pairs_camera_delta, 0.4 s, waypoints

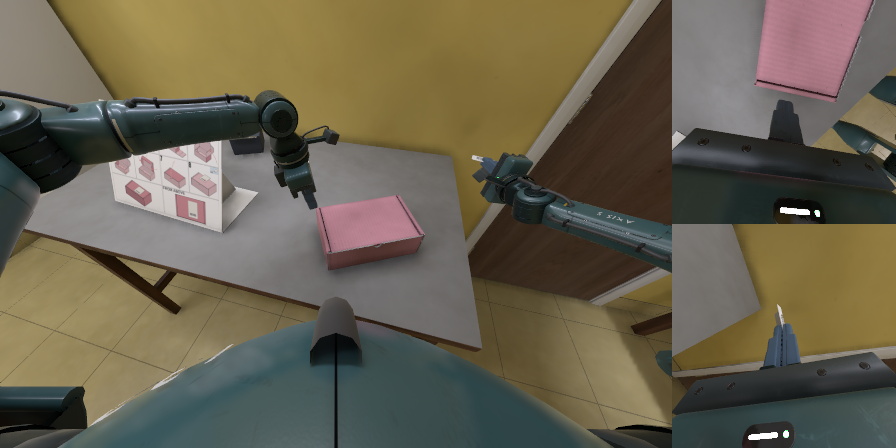R 413 -167 612, 9 -62 78, 9 -77 -63, 0. L -56 -49 525, 21 62 75, 22 72 -66, 0. Base. Head 0 48. Camera 1341, 0 -67 -74

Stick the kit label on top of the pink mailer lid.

R: position x=-135 y=+58 z=-53 rotation rx=-0.1 ry=-12.4 rz=-13.8 grip=-1 | L: position x=+77 y=-10 z=+22 | base forward=+0 left=+0 turn_left=+0.0
